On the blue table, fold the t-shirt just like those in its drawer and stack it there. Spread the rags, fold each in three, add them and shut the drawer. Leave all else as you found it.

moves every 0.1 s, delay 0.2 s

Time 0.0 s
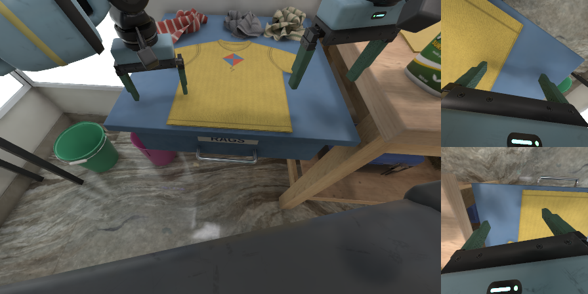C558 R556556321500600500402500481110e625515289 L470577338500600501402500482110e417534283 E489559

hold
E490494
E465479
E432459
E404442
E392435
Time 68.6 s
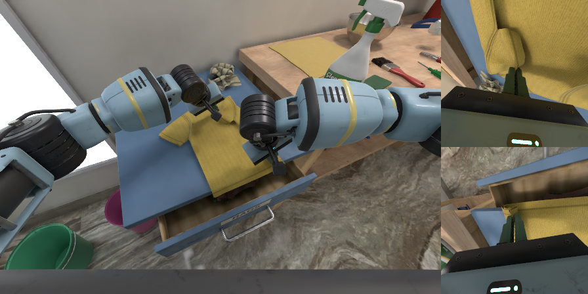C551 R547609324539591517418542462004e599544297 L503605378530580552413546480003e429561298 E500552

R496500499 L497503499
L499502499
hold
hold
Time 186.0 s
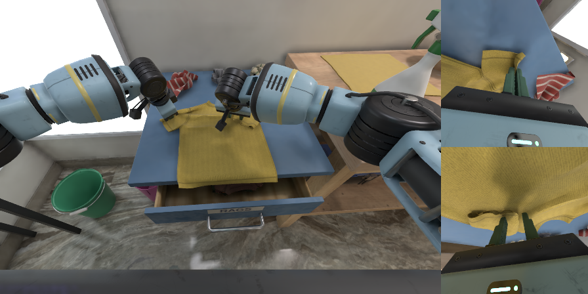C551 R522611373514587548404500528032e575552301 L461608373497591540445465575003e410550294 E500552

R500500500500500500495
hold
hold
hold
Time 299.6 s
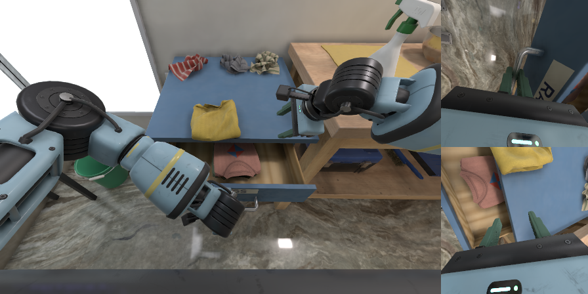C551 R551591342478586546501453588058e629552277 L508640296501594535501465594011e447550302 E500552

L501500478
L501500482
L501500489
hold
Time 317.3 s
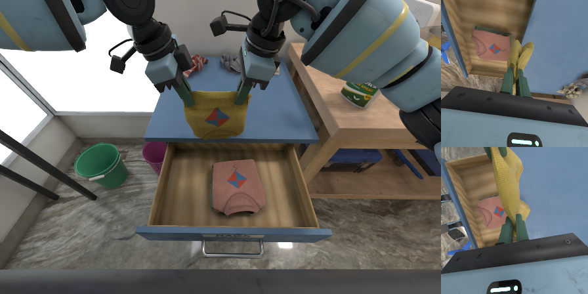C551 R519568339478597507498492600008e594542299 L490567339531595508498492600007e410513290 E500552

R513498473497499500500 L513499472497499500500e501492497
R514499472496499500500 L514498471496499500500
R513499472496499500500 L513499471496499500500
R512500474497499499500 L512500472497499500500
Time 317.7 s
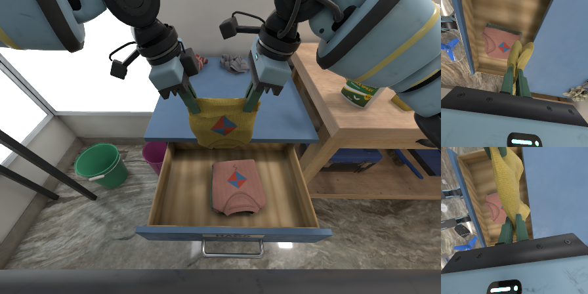C551 R524567329477597503497496600008e601543296 L495566328531595504497496600007e411510288 E500552

R510501475498499499500 L510500474498499500500
R509502477498499500500 L509501476e501493497
R509503478 L509503478499499500500e502492497
R508504479499499500500 L508505478e502494498
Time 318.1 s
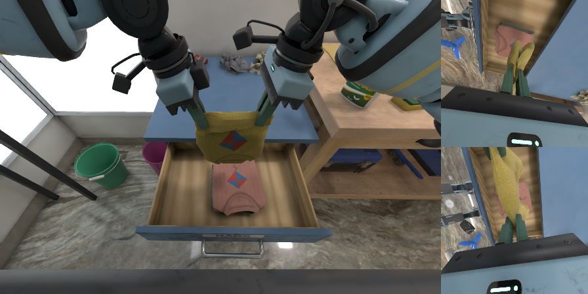C551 R528567319478598500496499600008e606544294 L499566318530595502495500600007e411508288 E500552

R508506479 L508506478e503495499
R508508480499499500500 L508507478500499499500
R508509480 L508509478
R507510480500499500500 L507510479499499500500
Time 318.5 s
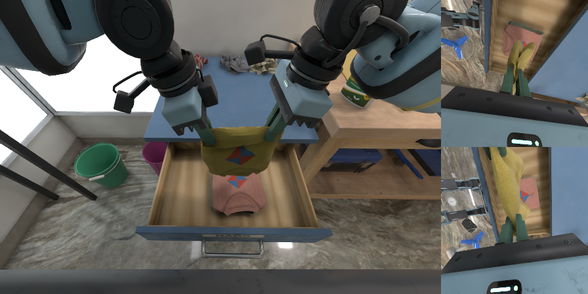C551 R532569310478597499495500600008e612546291 L503568308530595502494500600007e413505287 E500552

R507512480 L507511479
R507513480499499500500 L507512480
R506513481499499500500 L506513480500499500500e508494500
R504510485 L504511484
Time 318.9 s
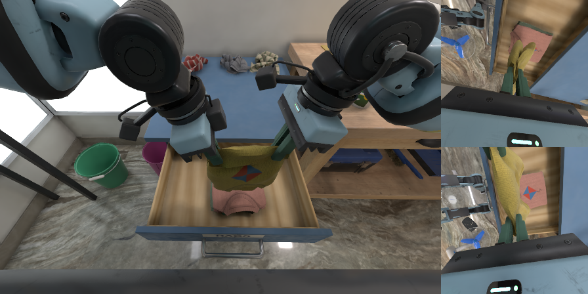C551 R535573301477597499494499600008e617549287 L506572299531595502493500600007e414505287 E500552

R503507490500499500500 L503507489
R501504495 L501504495
hold
L500500500
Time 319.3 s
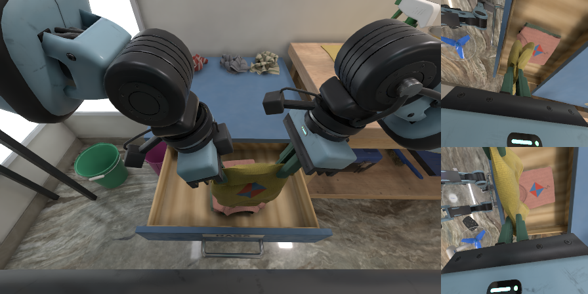C551 R537578295477597499492500600008e621552284 L508577292531595502492500600007e417503288 E500552

hold
hold
hold
hold
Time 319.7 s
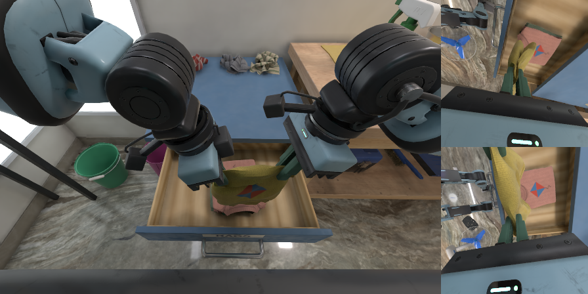C551 R537578294477597498492500600008e621552284 L508577292531595502492500600007e418503288 E500552

hold
hold
hold
hold
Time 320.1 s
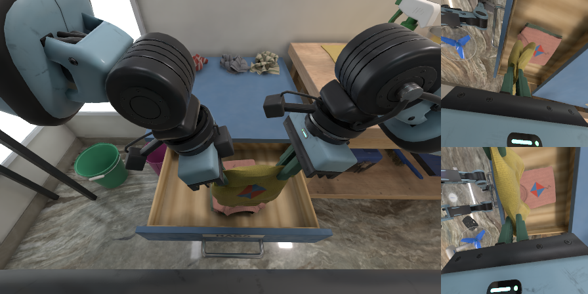C551 R537578294477597498492500600008e621552284 L508577292531595502492500600007e418503288 E500552

hold
R501504500498500500500 L500504500498500500500
R501509500497500499500 L500509499497499500500
R501514500495499499500e501504499 L501514499496499500500
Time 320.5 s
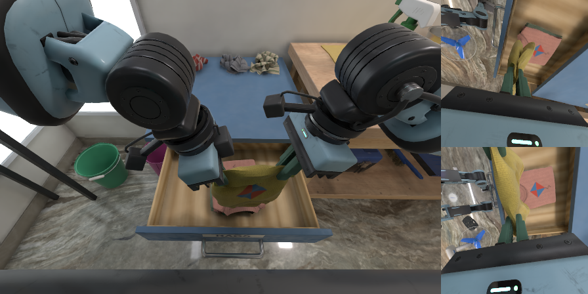C551 R537578294477597498492500600008e621552284 L508577292531595502492500600007e418503288 E500552

R500516500494499499500 L501516499495500499500
R501516500494500500500 L501516499494500499500
R501516499494500500500 L500515499494499499500
R501515499494499500500 L500515499494499499500
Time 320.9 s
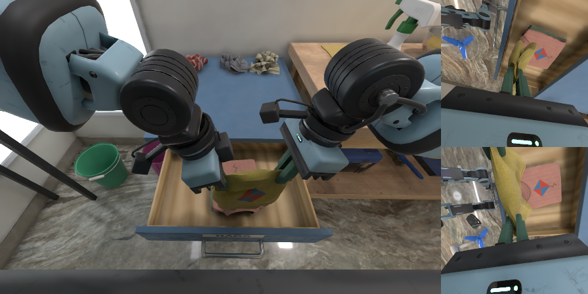C551 R537584294479597491491507599008e621555283 L508583291531595496492507599007e418509291 E500552

R500515499494499499500 L500515499494499499500e501511505
R500514499495500499500 L500514498494499500500e502511505
R500514498494500499500 L500513497494500500500e501513505
R501513497494500500500 L501512497494500499500e501515505
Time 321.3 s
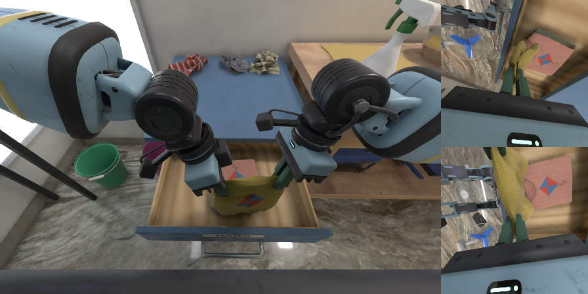C551 R538590294479596483491515598008e621558283 L509589291532594489490515598007e418513293 E500552

R501511496494500500500 L501512497494500499500e500512504
R501511495494500499500 L500512496494500499500e501514504
R500511495494499499500 L500510495494500500500
R500509497494499499500 L500508497494500500500
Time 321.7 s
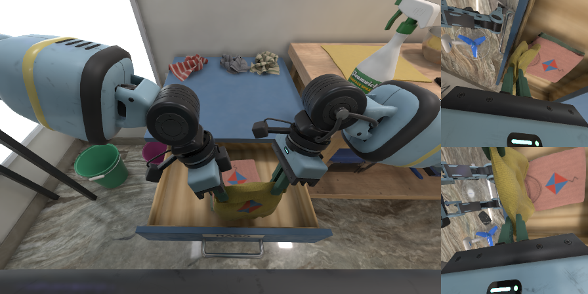C551 R538596292480594474491524597008e620562282 L509595290533592480491524597007e418520295 E500552

R500507500495500500500 L500508499495500499500
R500506505496500500500 L499507504496500499500
R499505508496500500500 L499505509497500500500
R499505512497500499500 L499504513497500500500
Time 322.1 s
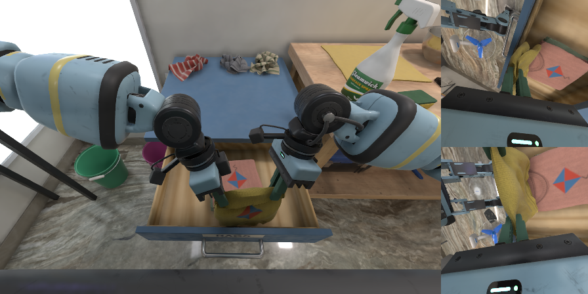C551 R538600292481593468491531595008e619564282 L509599288534590473491531595007e418524296 E500552

R499504515497500499500 L499504515497500500500
R499504515497500500500 L499505515497500500500
R499504514498500500500 L499504514497500499500
R499505513498500500500 L499504513
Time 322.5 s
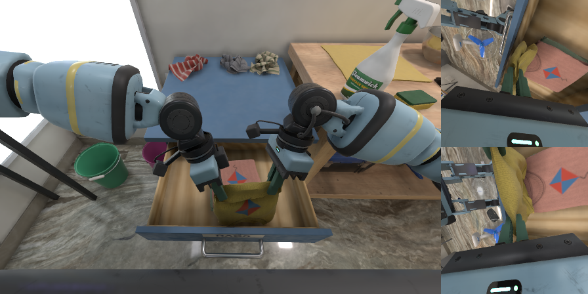C551 R538602297481591463491536593008e616565285 L508601295534589469491536593007e418530297 E500552

R498504513 L498505512498500500500e501504501
R499504512499500499500 L499505512
R499504513499500499500 L499504513499500500500
R499504513 L498504513499500500500
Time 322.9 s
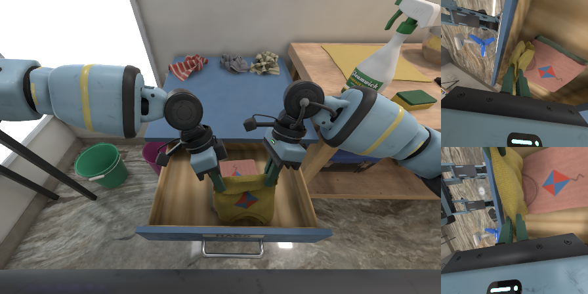C551 R537603302481590460491538592008e613565286 L508602299534588466491539592007e418532297 E500552

R499504512499500500500 L498504512498500500500
R499503509499500500500 L499504509
R499502507499500500500 L500503506
hold
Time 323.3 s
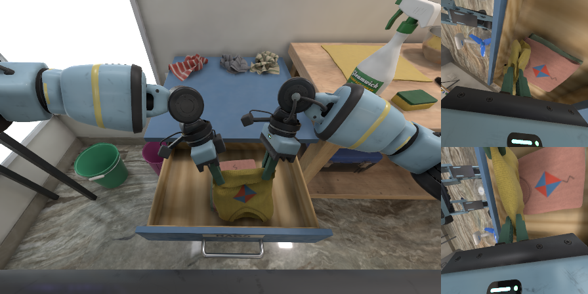C551 R537605308482590459491540591008e610566288 L507604305534587465491540591007e419535298 E500552

L500500501
hold
hold
hold
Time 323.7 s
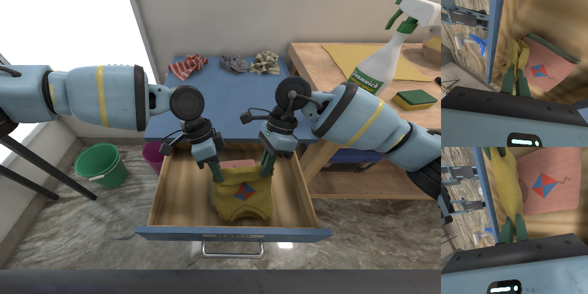C551 R536606309482589459491540591008e609566288 L507605306534587464491541591007e420536298 E500552

R500500500499500500500
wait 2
R498501503 L498500503
R496501505 L495500506
R493501508 L493501508
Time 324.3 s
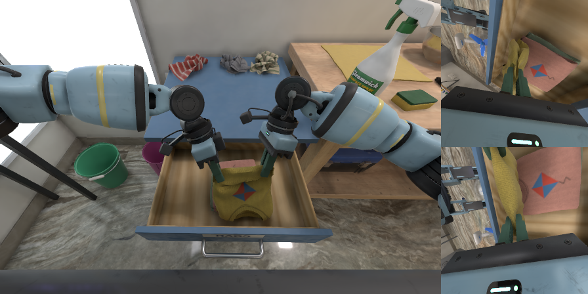C551 R536606309482589458491541591008e609566288 L507605306534587464491541591007e420536298 E500552

R492501510 L493501510
R494502511 L493502511
R495503511 L494503511e500501500
R497504511501500500500 L496504510501500500500e501498500
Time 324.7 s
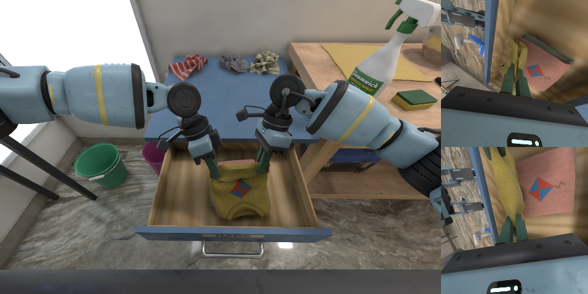C551 R534606313482589458491541591008e605566290 L505605310534587464491541591007e419537298 E500552

R498505511503500500500 L498505511503500500500e503499501
R499506511504500501500 L499507511503500501500
R500508511503500501500 L500508511503500501500
R501510511503500500500 L501509511503500500500
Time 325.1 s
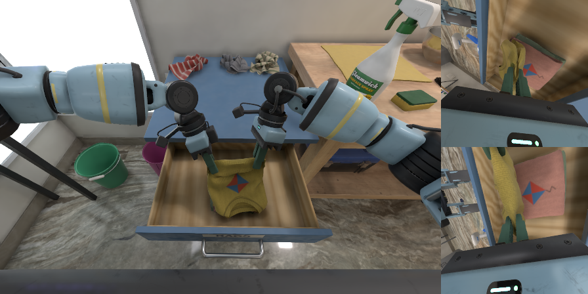C551 R532608317482590460491539592008e602566292 L503607314534588466491539592007e419537298 E500552

R501510511504500500500 L501510511504500500500
R501510511504500500500 L501510511504500500500
R501510510504500501500 L501510510504500501500
R501510510505500501500 L500511510505499501500
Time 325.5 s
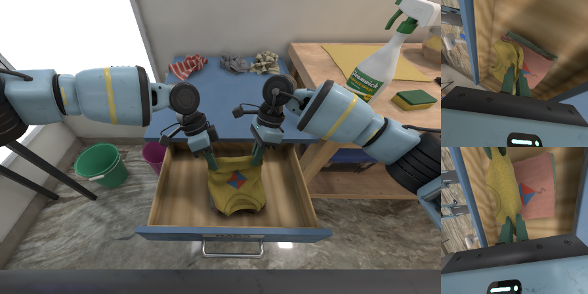C551 R532612322481592465491534594008e601566292 L503611319534589470491534594007e421539299 E500552

R501510510506500501500 L501510510506500500500
R501510510507500500500 L502510510507500500500
R502510510507500500500 L502510509507500501500
R502510510506500501500 L501510509506500501500
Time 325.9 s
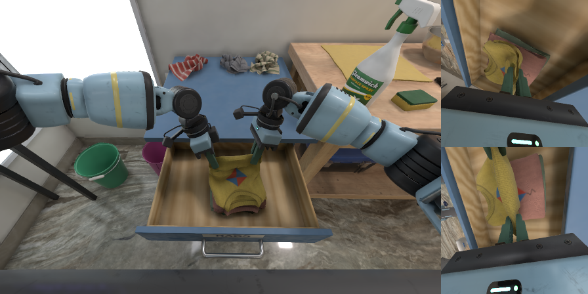C551 R533617327480594473490526596008e602568291 L504616324533592478491526596007e423540299 E500552

R502511510506500501500 L501510510506500501500
R501511509507501501500 L501511510507500501500e505497501
R501510509508500500500 L501510509507500500500
R501508507506500500500 L501508507506500500500
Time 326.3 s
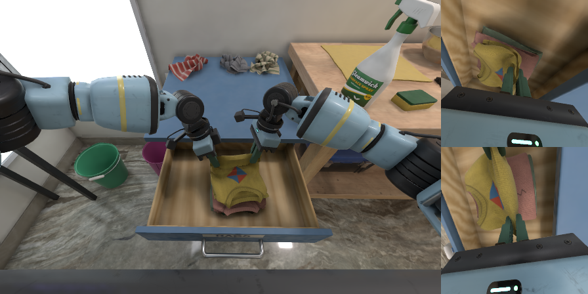C551 R533621331479596480490518598008e602569291 L504620328532594486491518598007e424541300 E500552

R501505505504500501500 L500506505504500501500
R501503503 L500503503
R500501501501500500500 L500501502501499500500
hold
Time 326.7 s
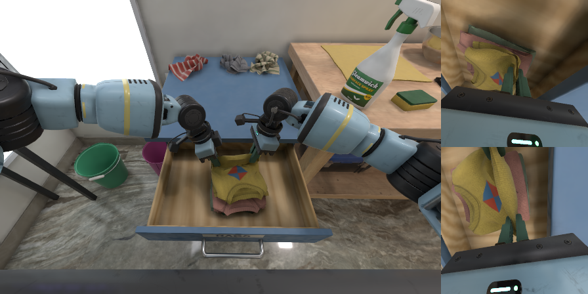C551 R534624334478597488490510599008e604570290 L505623331531595493491510599007e426541300 E500552

L499500500501500500500
hold
hold
R500496498499500500500 L500496497498500500500
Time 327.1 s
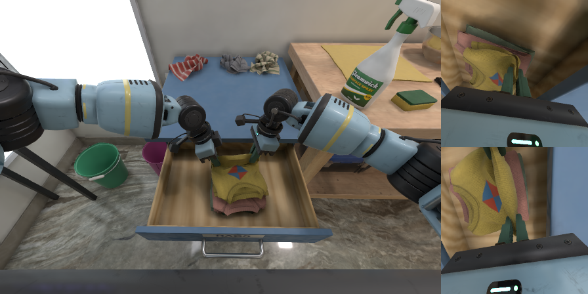C551 R534624334478597489490509599008e604570289 L505623331531595495490509599007e426541300 E500552

R500492494497500500500 L500492494496500500500
R500487491495501499500 L500487491495501499500
R501484488493501499500 L501485488494501499500
R500483486493500500500 L501483487493501499500
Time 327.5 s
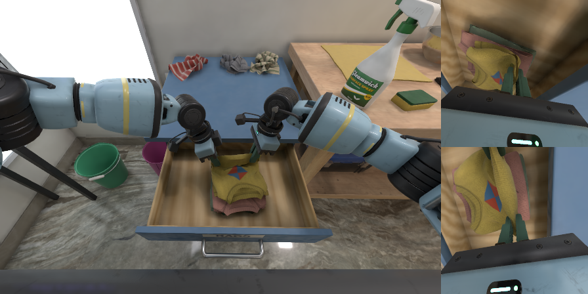C551 R534623333478597487490511599008e604570290 L505622330531595492490512599007e425540300 E500552

R500484484493500500500 L500484486492501500500
R501485484493501499500 L500484485493501500500
R501485484493501499500 L500485484494501500500e495492498
R500485483495501500500 L501485484495500499500e495491498
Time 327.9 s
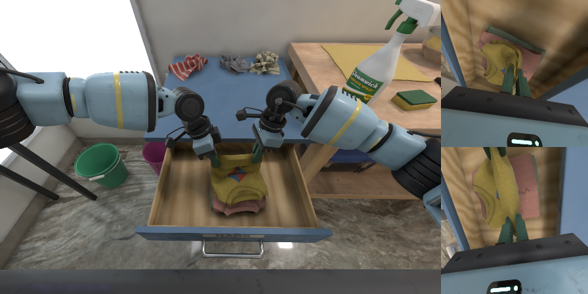C551 R534615326479595477492522597008e605567290 L505614324532593481492523597007e423538299 E500552

R501485482496501500500 L501485483496500499500e495491498
R501485481497500499500 L501485482497501500500
R501486480497500499500 L501485481497501500500
R501487480497500500500 L501487481497501500500
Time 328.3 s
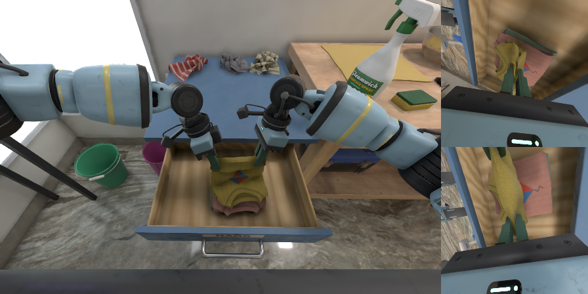C551 R534610320479594471493528596008e607566290 L505609318533591476492528596007e421535299 E500552

R501488480496501500500 L500488480497501500500
R501489480496501500500 L501489480497500500500
R501490479 L501490480497500500500e496493498
R501492477e509497496 L501491478e496491497
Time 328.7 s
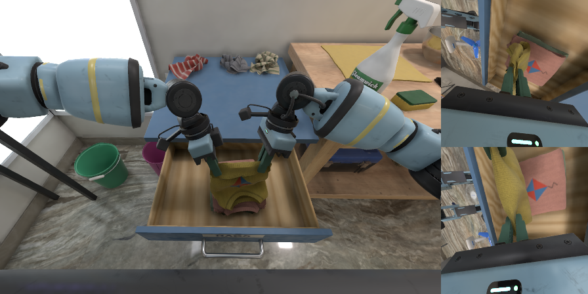C551 R535604311480592468494532595008e610565288 L505603309533590472494532595007e418532298 E500552

R501492476499500500500e509496495 L501492476e496491497
R501493476e508497495 L502493476e496491497
R501495477 L502494477e498494498
R502496482 L501495481e498494498
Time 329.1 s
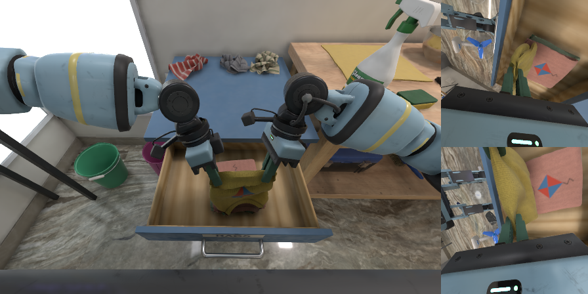C551 R535599300480592466494533594008e615563286 L506599299533590470494534594007e416528296 E500552

R501496487 L501497487e499497499
R500501493499500500500 L500501493e499501500
R500505498498500500500 L500505498498500499500e501504501
R500508501498500500500 L500508500
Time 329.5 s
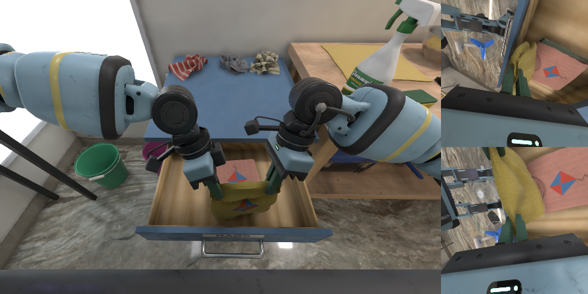C551 R536598294480592466494534594008e617563284 L506597292532590470493534594007e416526296 E500552

R500509501498500500500 L500510501498500500500
R500508503 L500508503498500500500
R500506507499500500500 L500505506498500500500
R500505511498500500500 L499504510
